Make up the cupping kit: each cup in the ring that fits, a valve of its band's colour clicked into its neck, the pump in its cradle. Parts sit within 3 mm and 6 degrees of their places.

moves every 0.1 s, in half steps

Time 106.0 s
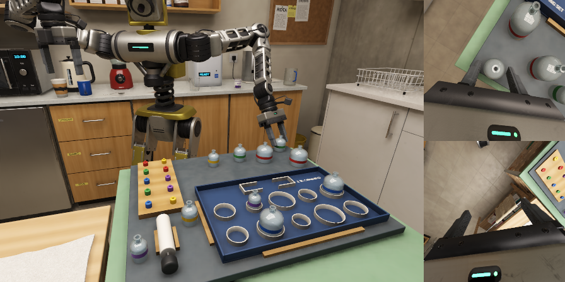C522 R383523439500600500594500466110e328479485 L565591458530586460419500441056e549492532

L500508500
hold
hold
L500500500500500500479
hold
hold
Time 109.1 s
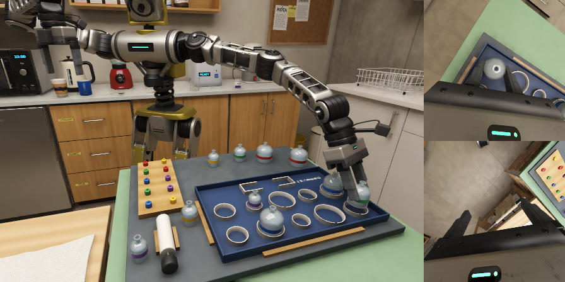C522 R383523439500600500594500466110e328479485 L586586365529587460419500441042e546517453

hold
hold
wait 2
L499508498
L499516498
L499520498
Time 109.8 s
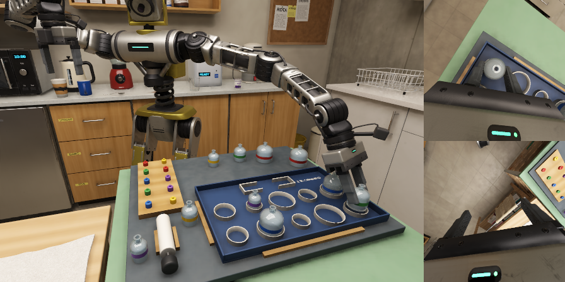C522 R383523439500600500594500466110e328479485 L586588365530586459419500441042e545519452

L500518500
L500514500
L500508500
L500504500
hold
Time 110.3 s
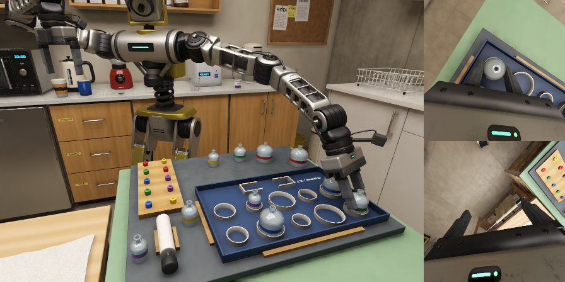C522 R383523439500600500594500466110e328479485 L586591365530586459419500441042e544520451

hold
L500500500500500500528
hold
hold
hold
L501490502
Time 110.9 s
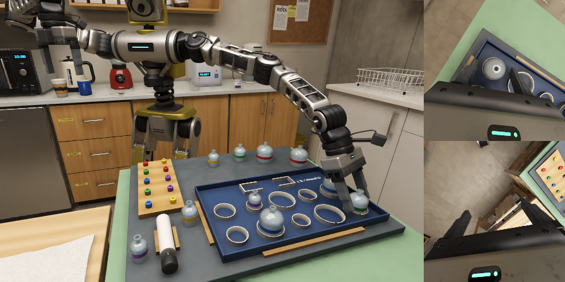C522 R383523439500600500594500466110e328479485 L586591365530586459419500441070e544520451

L500472504
L496456521500498500500
L488452551500496500500
L484458579500494500500
L480468591501494502500
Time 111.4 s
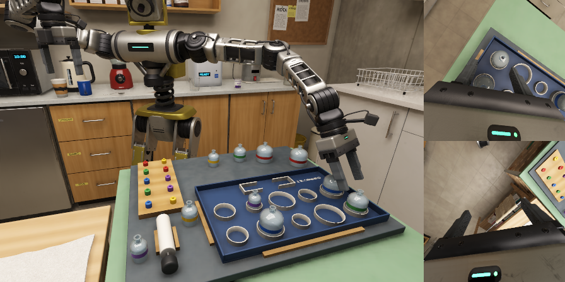C522 R383523439500600500594500466110e328479485 L584581375532586460421500439070e553507463

L478480592501492502500
L479486594501492502500e515430568
L480488596501492502500e507434563
L480488596501492502500
L480490596501492502500
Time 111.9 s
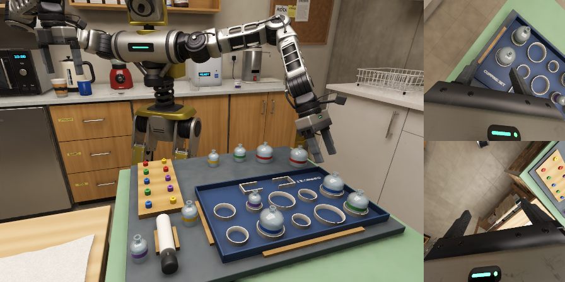C522 R383523439500600500594500466110e328479485 L580576398534586462425500434070e557487481

L479494594501492502500
L480498596501492502500
L480502596500492500500
L482508580500494500500
L488516554
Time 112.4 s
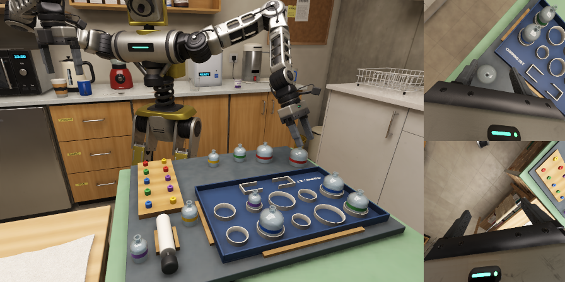C522 R383523439500600500594500466110e328479485 L574575426536586465431500428070e555476495

L493516527
L497510511
hold
hold
hold
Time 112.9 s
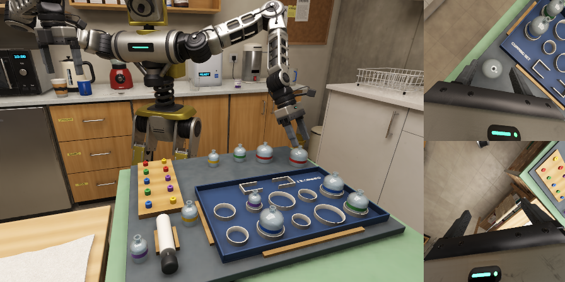C522 R383523439500600500594500466110e328479485 L573577429536586465431500428070e555476497

L500524500
L500548500
L499556498
L499550498
L500536500
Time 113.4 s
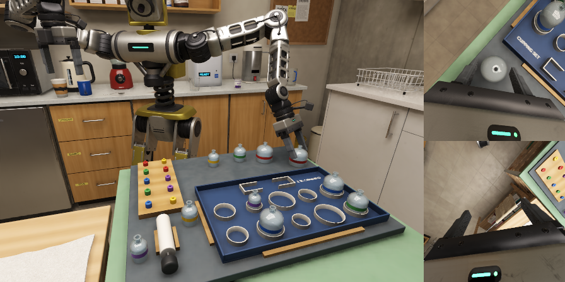C522 R383523439500600500594500466110e328479485 L573589429536587465431500428070e557484493

L500522500
hold
hold
L500500500
hold
L500500500500500500479
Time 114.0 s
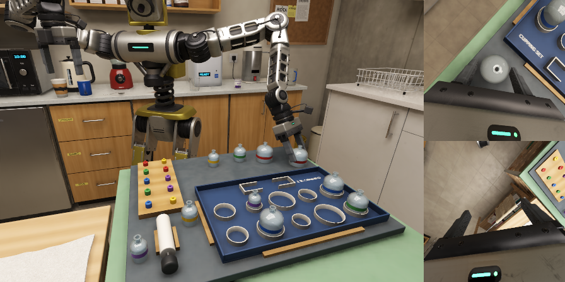C522 R383523439500600500594500466110e328479485 L573591429536587465431500428070e558486492

hold
hold
hold
L500496500
L500480496
L500464484500500500490
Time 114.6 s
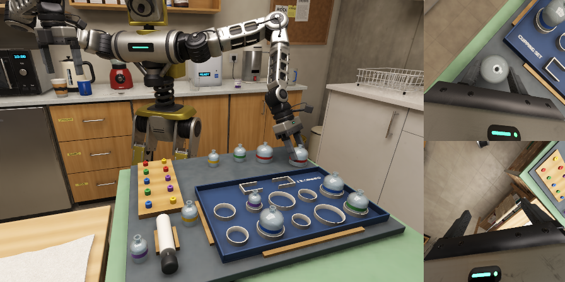C522 R383523439500600500594500466110e328479485 L573589429536586465431500428057e558485493

L496456454
L495454424
L494458411
L493462406
L495464405
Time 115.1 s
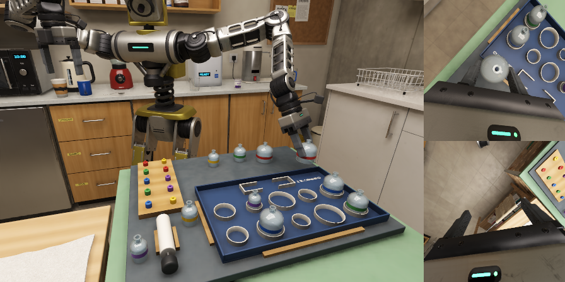C522 R383523439500600500594500466110e328479485 L571578410536587465431500428057e557486486

L495466405
L494466404
L494468404
L493476402
L493486402
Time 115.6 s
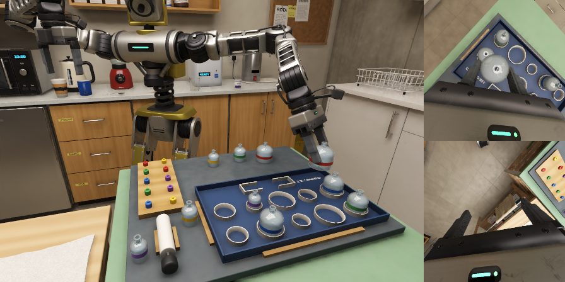C522 R383523439500600500594500466110e328479485 L570569383536587466431500428057e556499471

L493502402
L496522407499498498500
L495552424
L496572446
L499566470
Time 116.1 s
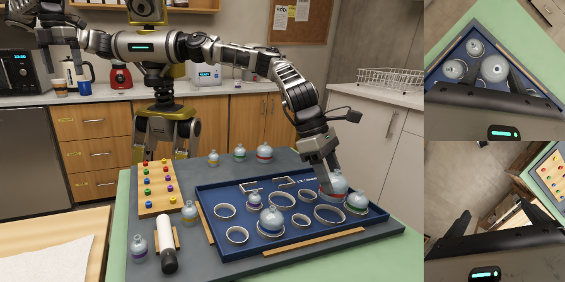C522 R383523439500600500594500466110e328479485 L568579361536587466431500427057e545517451

L503546489
L503524498
hold
L500500500
hold
L500500500
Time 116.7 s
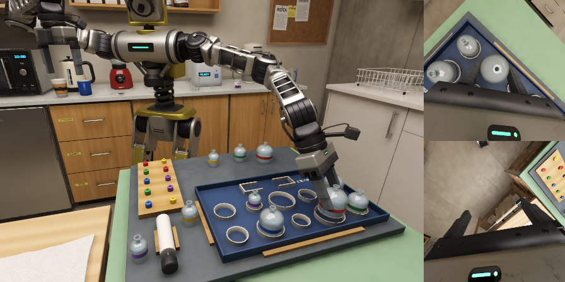C522 R383523439500600500594500466110e328479485 L568585360536586465431500427057e543520449

L499508498
L497516499
L497518499
L499518498
L500514500
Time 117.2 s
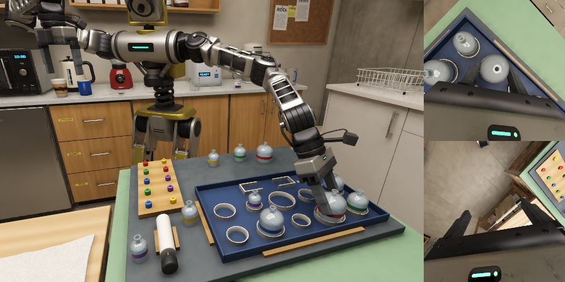C522 R383523439500600500594500466110e328479485 L567589359536586465431500427057e541522448

L501510502
hold
hold
hold
L499502498500500500513
hold
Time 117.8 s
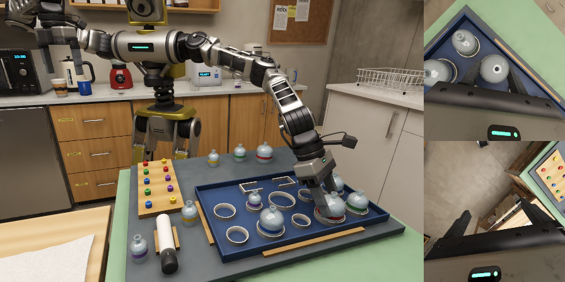C522 R383523439500600500594500466110e328479485 L567590360537586465431500427062e541523448

hold
hold
L499488503
L499470505
L494456525500504500500
